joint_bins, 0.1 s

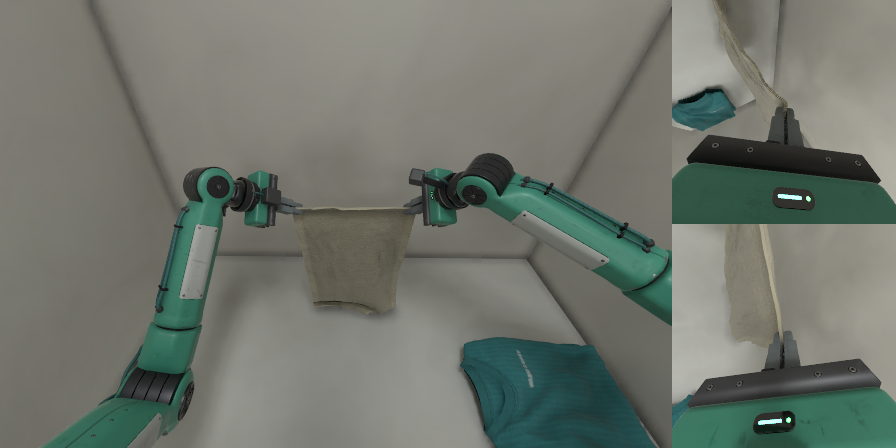R joints 69 47 -61 105 62 -64 -42, 700 -175 1274, 60 37 -70, 76 -1 65, 3. L joints 41 8 -10 99 50 -89 104, 703 92 1272, 47 -67 -57, 76 -1 64, 3. Torso joints 860. Base. Head 0 38. Camera 144 -1 1664, 79 0 -62, 0 -100 0

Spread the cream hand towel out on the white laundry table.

123 132 128 135 125 130 132 0 121 129 128 135 128 128 129 0 128 128 128 128 128 128
